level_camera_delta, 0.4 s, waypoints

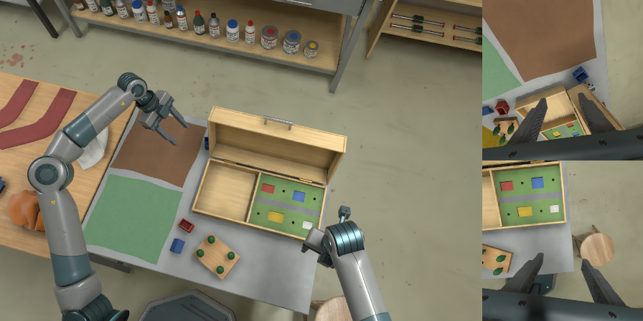R 228 1012 141, 1 100 0, 88 0 -48, 80. L -217 1078 576, 42 90 -14, 46 -7 89, 66. Base. Camera 1265, 0 92 40, 100 0 0

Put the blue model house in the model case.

R485505459500500501493 L535579539489442491493
